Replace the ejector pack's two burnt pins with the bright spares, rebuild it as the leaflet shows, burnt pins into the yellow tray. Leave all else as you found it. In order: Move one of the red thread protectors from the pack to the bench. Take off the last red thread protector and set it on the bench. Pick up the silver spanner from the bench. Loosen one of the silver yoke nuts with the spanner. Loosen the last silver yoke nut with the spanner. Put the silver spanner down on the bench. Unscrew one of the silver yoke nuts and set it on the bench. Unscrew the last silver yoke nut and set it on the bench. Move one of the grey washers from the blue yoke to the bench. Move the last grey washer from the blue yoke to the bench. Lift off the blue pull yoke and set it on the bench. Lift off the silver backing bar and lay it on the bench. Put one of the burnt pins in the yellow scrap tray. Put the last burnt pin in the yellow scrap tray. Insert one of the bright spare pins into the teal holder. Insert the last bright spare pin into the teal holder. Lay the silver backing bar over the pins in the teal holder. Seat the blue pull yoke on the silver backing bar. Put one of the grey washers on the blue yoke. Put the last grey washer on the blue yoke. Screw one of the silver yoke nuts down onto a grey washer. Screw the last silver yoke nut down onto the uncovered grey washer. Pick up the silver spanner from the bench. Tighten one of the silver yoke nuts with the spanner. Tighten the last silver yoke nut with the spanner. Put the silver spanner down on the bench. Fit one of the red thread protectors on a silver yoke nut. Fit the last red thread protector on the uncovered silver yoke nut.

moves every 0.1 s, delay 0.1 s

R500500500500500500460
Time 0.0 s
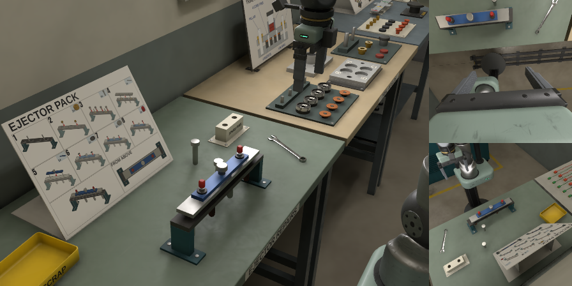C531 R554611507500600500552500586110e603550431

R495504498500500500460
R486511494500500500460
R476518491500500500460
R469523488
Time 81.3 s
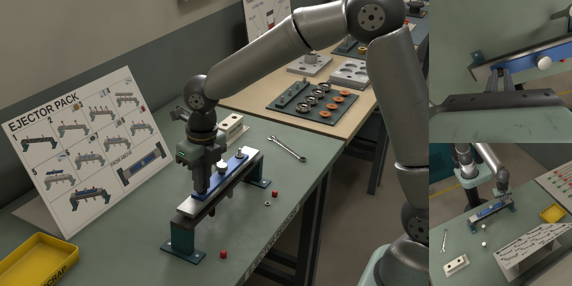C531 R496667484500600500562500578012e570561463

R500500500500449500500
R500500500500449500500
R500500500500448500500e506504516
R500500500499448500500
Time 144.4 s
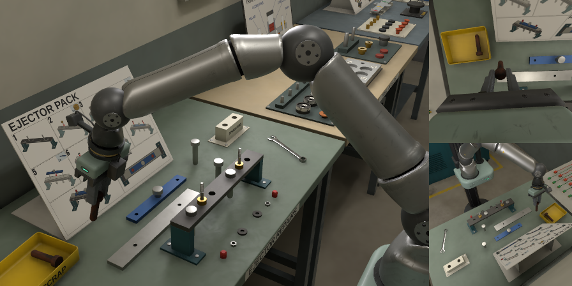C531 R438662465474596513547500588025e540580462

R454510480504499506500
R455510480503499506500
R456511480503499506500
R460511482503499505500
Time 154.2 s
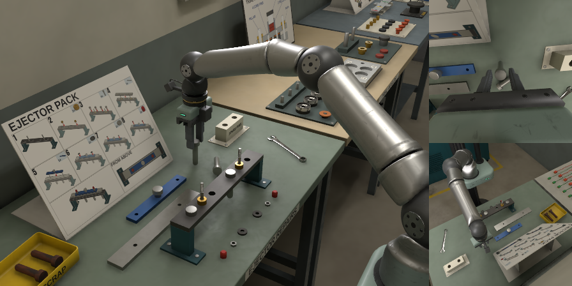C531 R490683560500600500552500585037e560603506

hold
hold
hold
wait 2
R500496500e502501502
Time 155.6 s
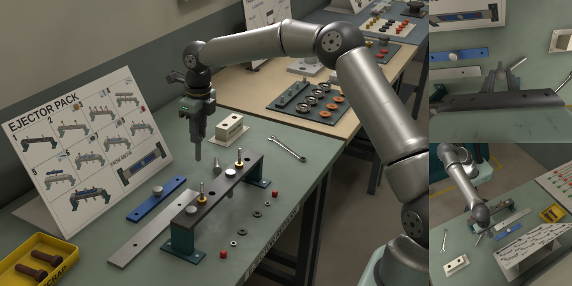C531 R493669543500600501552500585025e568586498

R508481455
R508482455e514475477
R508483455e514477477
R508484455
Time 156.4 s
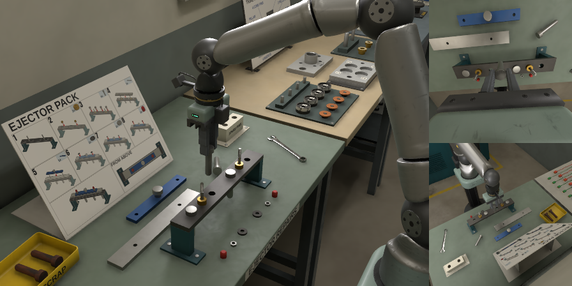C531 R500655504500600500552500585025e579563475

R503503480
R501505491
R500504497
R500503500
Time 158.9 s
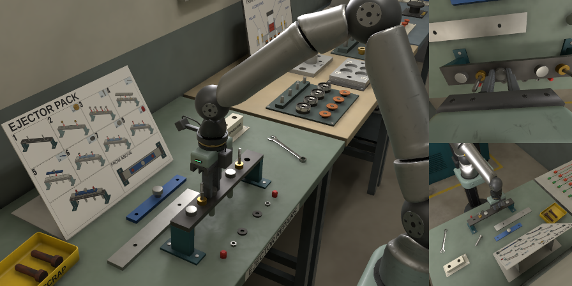C531 R501677494500600500552500585025e574566478

hold
R500500500500500500512
hold
hold
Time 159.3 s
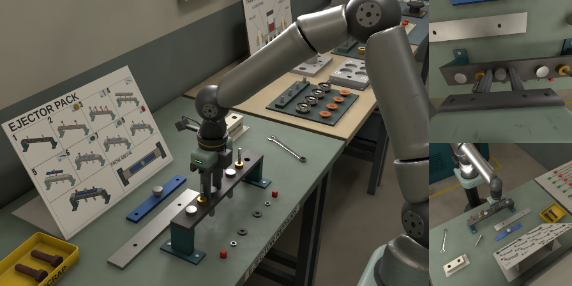C531 R501677494500600500552500585037e574566478

hold
R500499500
R500493500
R500486501500501500500
R501483508500504500500
R501483517500510500500
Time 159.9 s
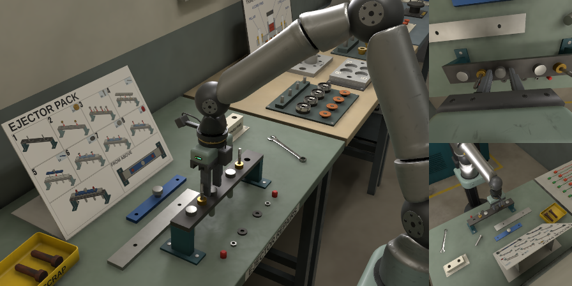C531 R502674494500600500552500585037e575565477

R503491532500520500500
R503500545501528500500
R503509551501531500500
R503513551501530500500
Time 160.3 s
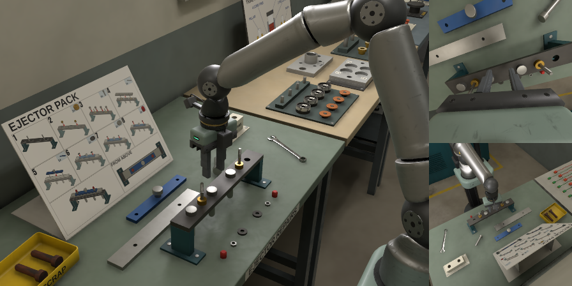C531 R503670507500600501574500567037e575566478

R504517550501529500500e492519522
R504519549501529501500e492520523
R504520548502528501500e490521521
R503521544502526501503
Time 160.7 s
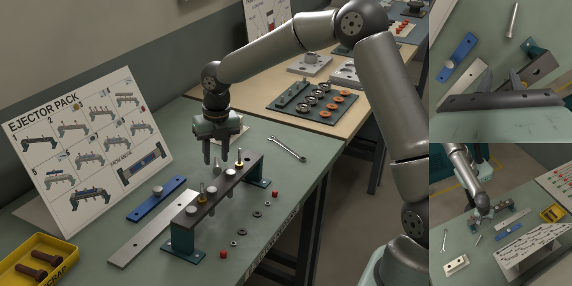C531 R504677530500600501596500527037e572574488

R502519533501518501500
R501515522501509500500
R501508511
R500503503
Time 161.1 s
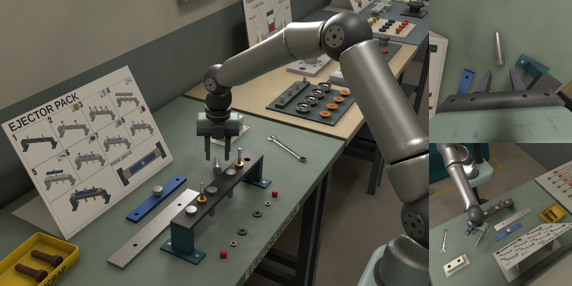C531 R505685545500600503600500499040e568583495

hold
hold
hold
hold
R500505500500499500500
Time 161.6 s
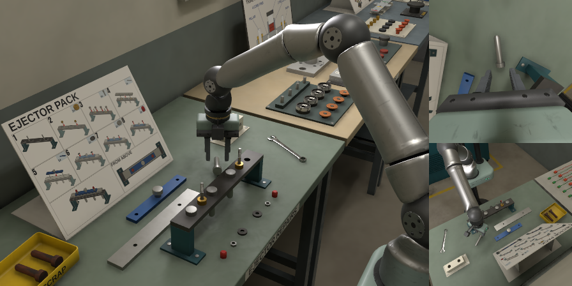C531 R505686546500600503600500499040e567583495

R500512500500498500500
R501518500500498500500
R500519500500498500500
R500516500
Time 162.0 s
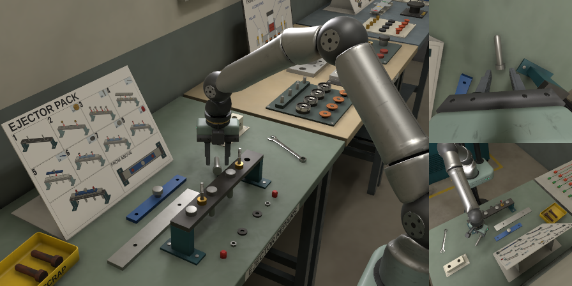C531 R506691546500600503600500501040e567585497

R500513500
R500508500
R500505500
R500503500
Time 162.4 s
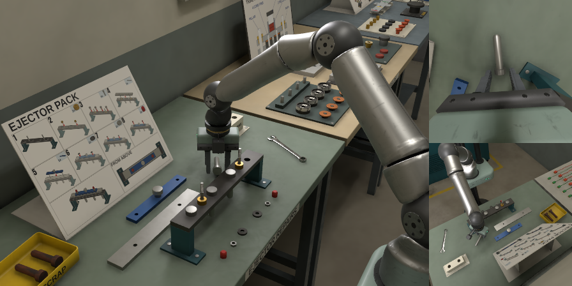C531 R506697546500600503600500502040e565588498

hold
hold
R500500500500500500460
hold
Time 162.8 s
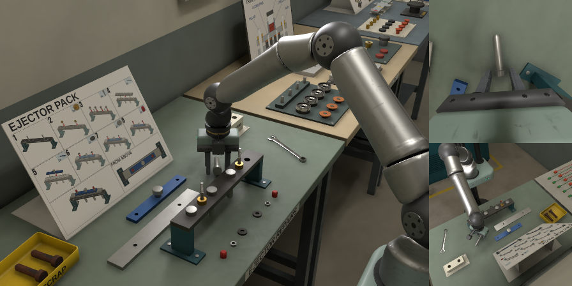C531 R506697546500600503600500502040e565588498

hold
hold
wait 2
R500491500
R500481499499500501500
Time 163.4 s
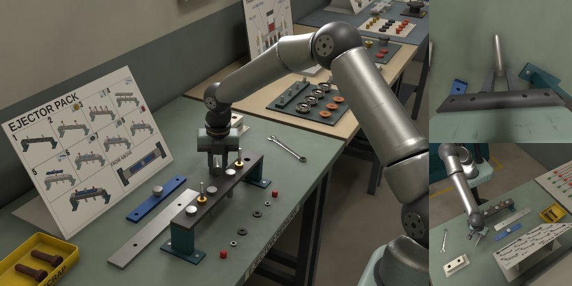C531 R506697546500600503600500502025e565588498

R500474498497502504500
R500472499494505507500
R500475498491507509500
R500480497490508510500e524497508
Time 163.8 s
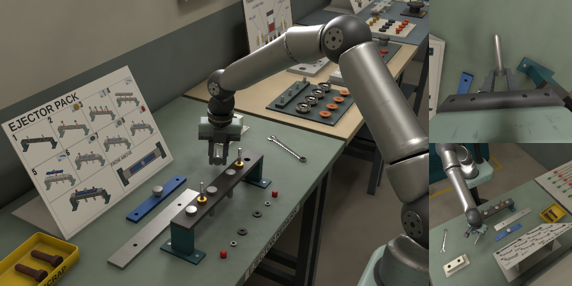C531 R505687545495600498600505499025e570584497

R500484496489509510500e523500510
R500484497488509510500
R499484497488508510500
R500484497488508510500
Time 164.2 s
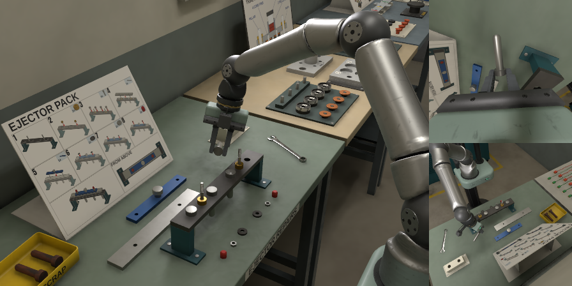C531 R505679544478596484597519483025e580583501

R501484497487508509500
R502484496486508509500
R502484496486508509500
R503483496487508508500
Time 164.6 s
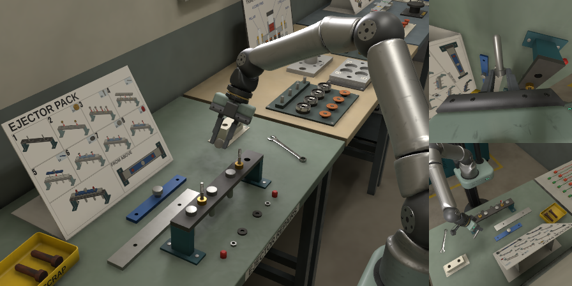C531 R506672542462587469590527467025e588584504

R503484497486507508500
R503484496485506508500
R504484497485506507500
R505484496485506507500
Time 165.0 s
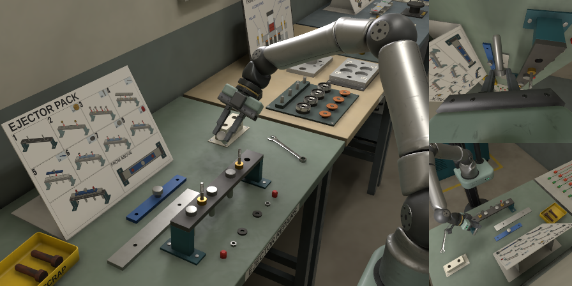C531 R507665540448574456582529451025e596586507

R506485495485506507500e520508507
R507485495485505507500
R508485495484505507500
R509487495484504506500
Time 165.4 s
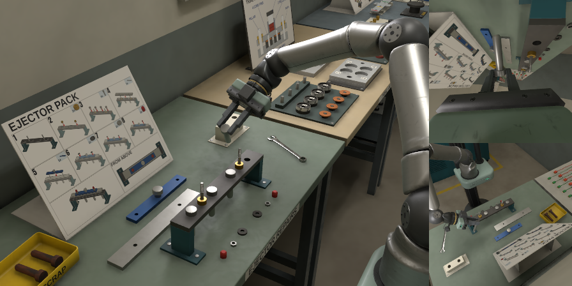C531 R510658538437556447575525438025e604589510

R511488494484504506500
R511489494484504506500
R512491494483503506500
R513494493483502506500
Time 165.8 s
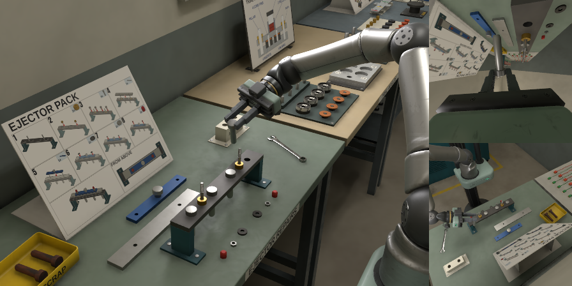C531 R514653536429536440568515428025e611592512

R515498492484502506500
R517502492485501505500
R515507492490500503500
R511509494495500502500e512509503
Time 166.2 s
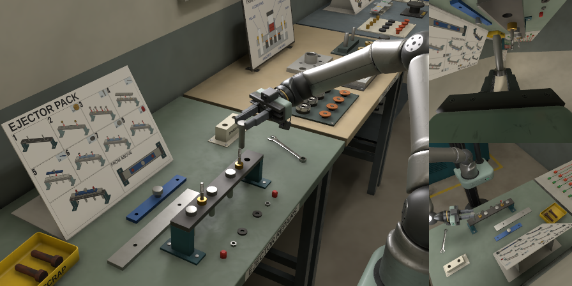C531 R521652532425514436565502424025e619598514

R506505496e508505502
Re503501500
hold
R500500500
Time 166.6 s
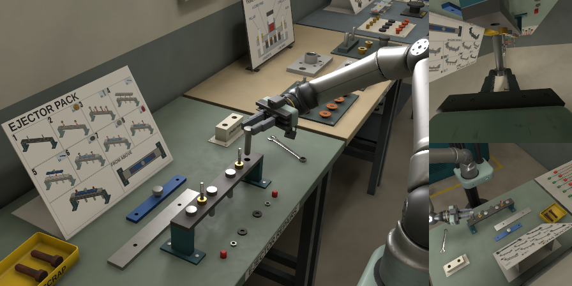C531 R524654531425510435565500424025e622600515

R500501500
R500504500
R501507501
R501508501
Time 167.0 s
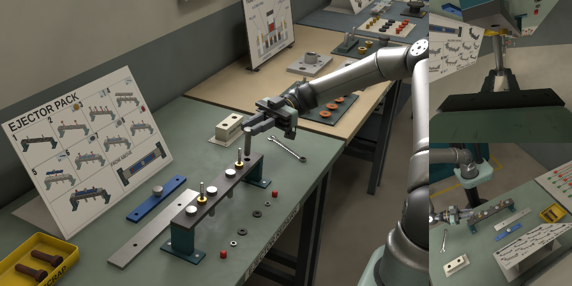C531 R524655531425510435565500424025e622601515

R500507500
R500507500
R500508500
R500512500
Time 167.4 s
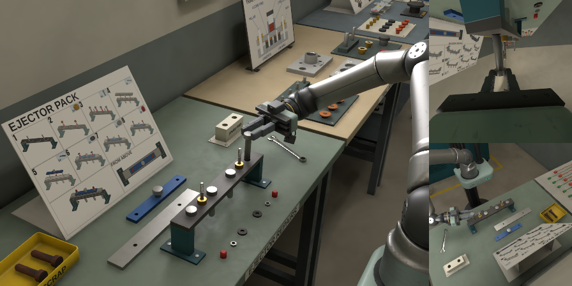C531 R524658531425510435565500424025e622603516

R500515500
R500520500
R500523500
R500522500
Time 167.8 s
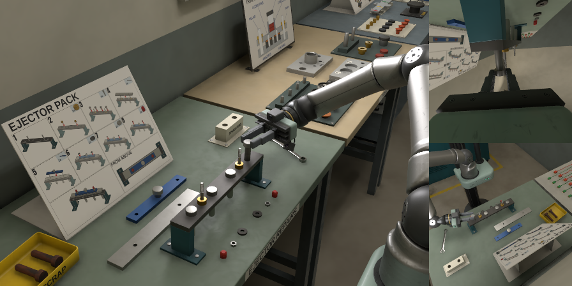C531 R524665531425510435565500424025e621607518

R500517499
R500513499
R500509500
R500505500
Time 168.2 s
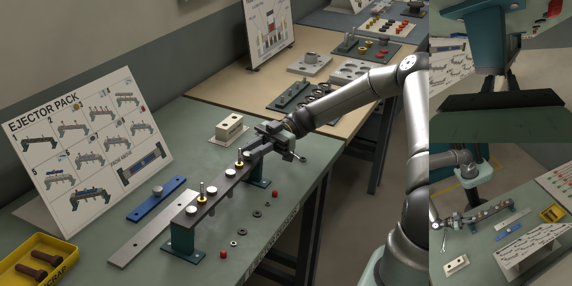C531 R524673531425510435565500424025e620612520

R500502500
hold
hold
R500501500500500500513
hold
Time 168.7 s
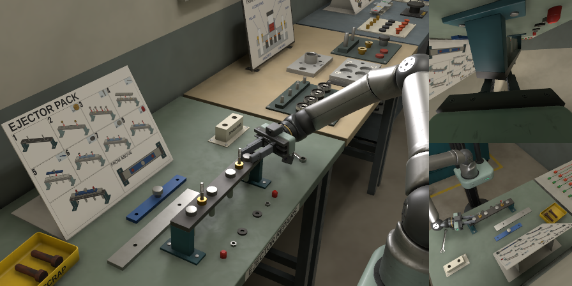C531 R524674531425510435565500424025e620613521

hold
hold
R500494500501500499500
R500483500502500498500
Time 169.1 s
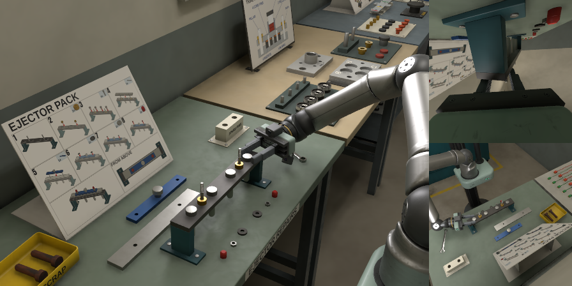C531 R524675531425510435565500424038e620613521

R498475499505500496500e501474489
R495471498510500493500
R490471495513499490500
R485473491514498489500
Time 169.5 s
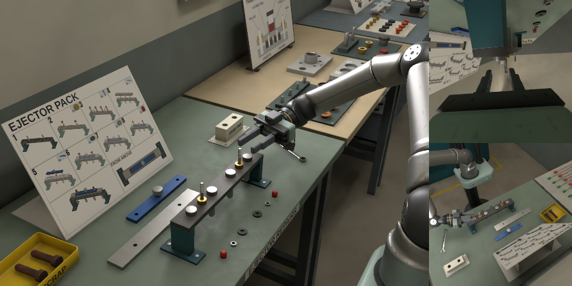C531 R523665531425520437565502424038e620601516

R481479487514498489520
R478486484514499489500
R475493482514499489500
R473498482514498489500
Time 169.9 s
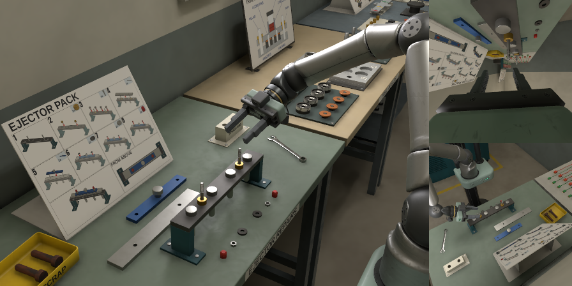C531 R515656525433546442568507427058e610583505

R473502481513498489500
R473505481513498489500
R474509481514497489500
R474511481514497489500e471490483
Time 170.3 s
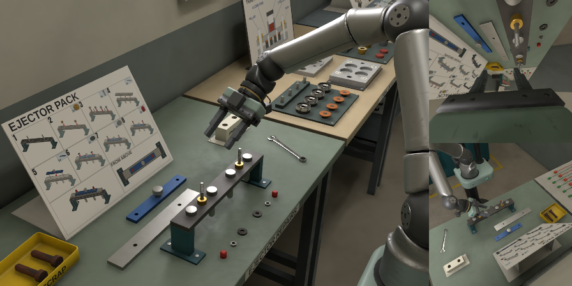C531 R503656517444567452571510431058e597573495

R475513482513497489500
R476514482513497488500
R477516482513497488500
R478516482513497488500
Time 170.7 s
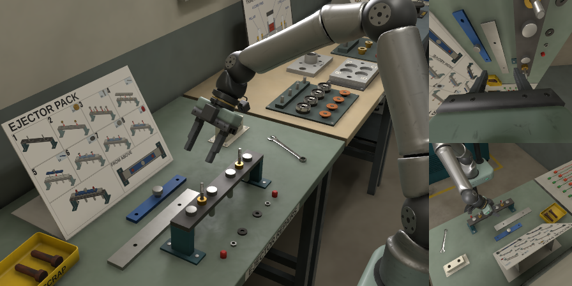C531 R491662509460584465577510437058e584570488

R478518483513497488500
R479519482513497488500
R480520483512497488500
R481521483512496487500
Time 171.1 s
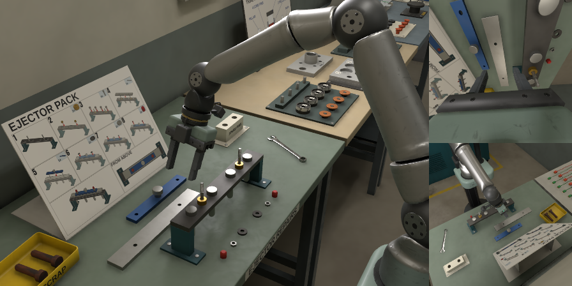C531 R482670501478596481581507442058e568571480

R481523483512496488500
R482525482511497489500
R485524484508498492500
R488521486504499496500
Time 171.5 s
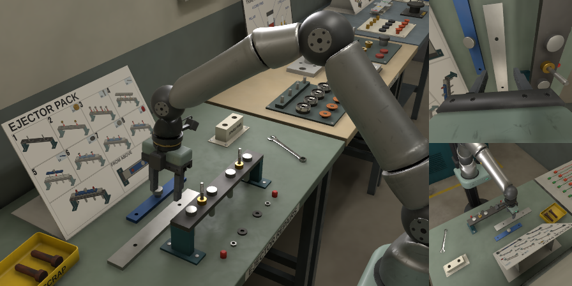C531 R473680493496600497585501447058e550576472

R494514491
R498507496e498504503
hold
hold
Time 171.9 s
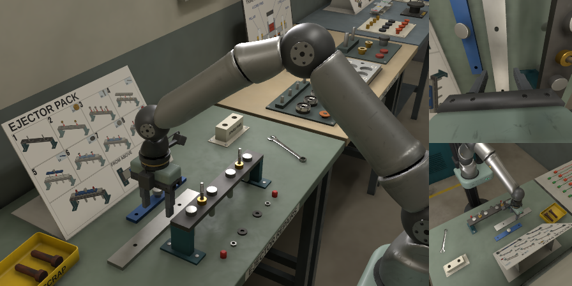C531 R470687489500600500586500448058e545580471

hold
R500506500
R499513500
R499520500
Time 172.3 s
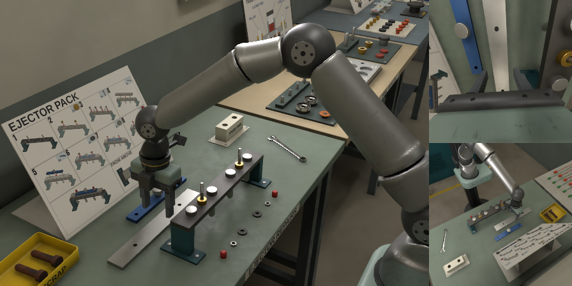C531 R470688489500600500585500448058e545581471

R500521500
R500518500
R500513500
R500508500
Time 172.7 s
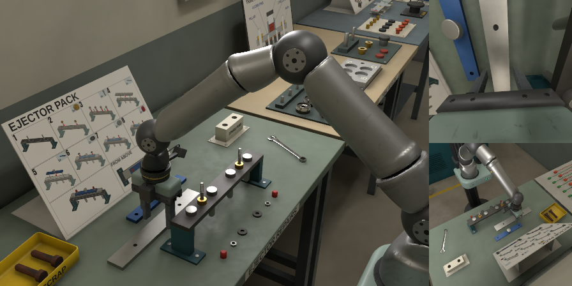C531 R470696489500600500585500448058e541585472

R500505500
R500503500
hold
hold
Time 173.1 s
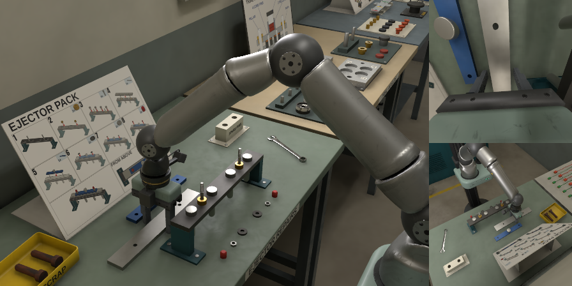C531 R470699489500600500586500448058e540586473

R500500500500500500460
R500500500500500500460
R500500500500500500460
R500500500500500500490
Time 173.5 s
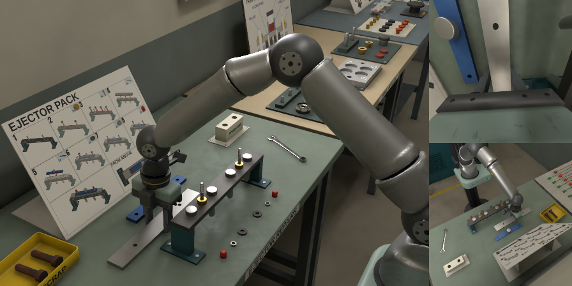C531 R470699489500600500586500448044e540586473

R500500500500500500490
R500500500500500500490
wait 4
R500495500
R500489500
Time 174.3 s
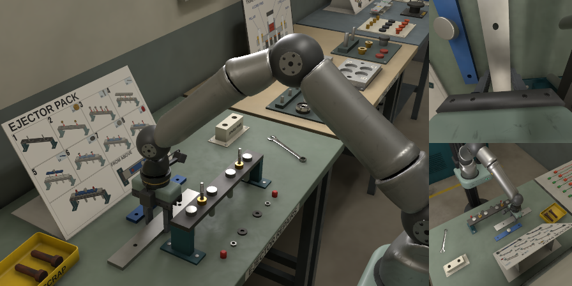C531 R470699489500600500586500448044e540586473

R502476501
R506464503
R513453506
R520451508
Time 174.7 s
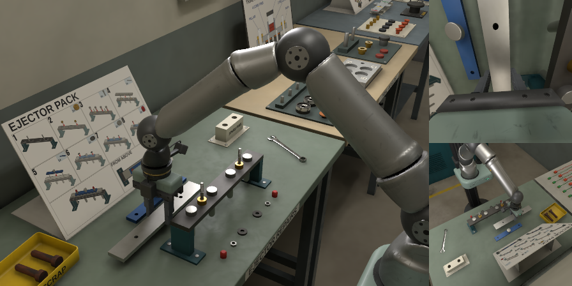C531 R471691489500600500586500448044e544581471

R527452510e533473497
R531456512e535474496
R535459514
R537462514
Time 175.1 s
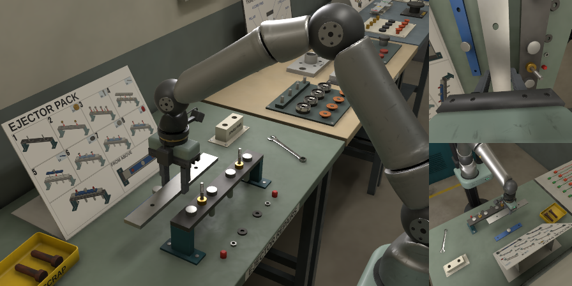C531 R482671494500600500586500448044e558570469

R539466515
R538472515
R533482513
R527492510
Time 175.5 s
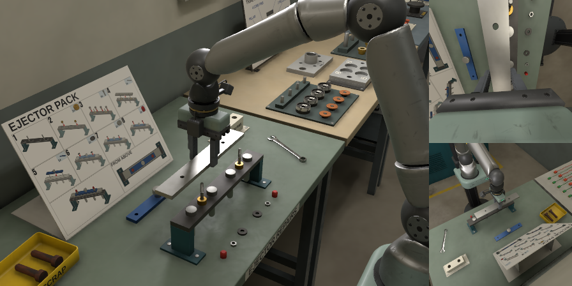C531 R499658500500600500586500448044e572560464

R518501507
R510507504
R504507502
R501503500
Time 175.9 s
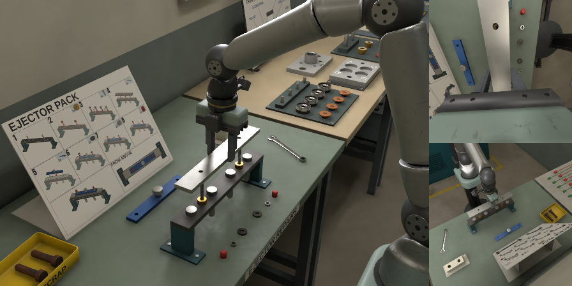C531 R507659503500600500586500448044e577559463

R500500500
R500499500
hold
hold
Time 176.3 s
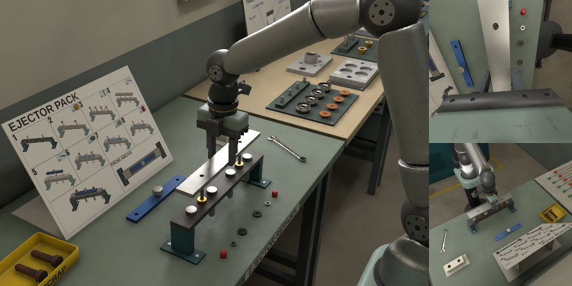C531 R507661503500600500586500448044e576559463

R500499499
R500501499
R500502500
R501501500
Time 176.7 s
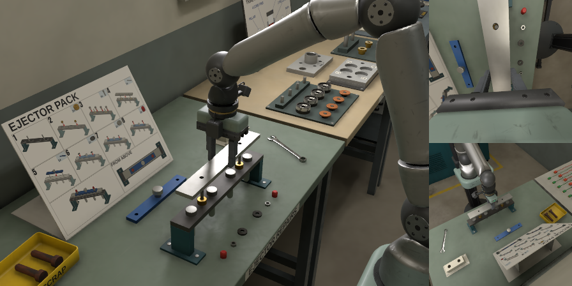C531 R507662503500600500586500448044e576559464

R501502500
R500503500499500499500
R500505500498500498500
R499508500498500497500
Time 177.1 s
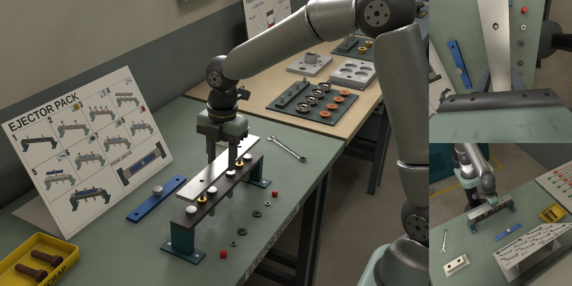C531 R507665503501600499586498448044e575560465

R499509500
R499509500500500500500
R500508500501500502500
R500508500501500502500
